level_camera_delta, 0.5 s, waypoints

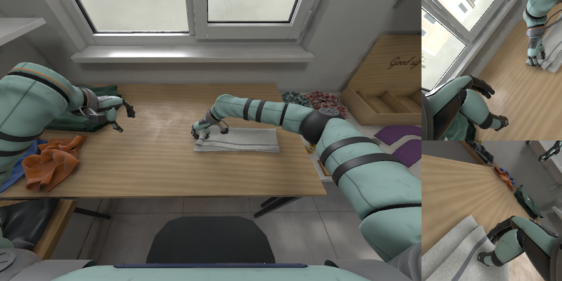R -44 516 384, 0 100 0, -100 0 3, 27, tips 13 16 105, 18 56 105, 3 55 106. L -269 330 307, 0 100 0, -21 0 -98, 50, tips 13 -8 104, 18 -71 105, 4 -71 106. Base. Head 0 49. Camera 1382, 0 82 58, 100 0 0

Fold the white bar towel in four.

R503503500500500501474t500505500i500490500m500489500 L500500500500500500499t500500500i500500500m500500500 E499500
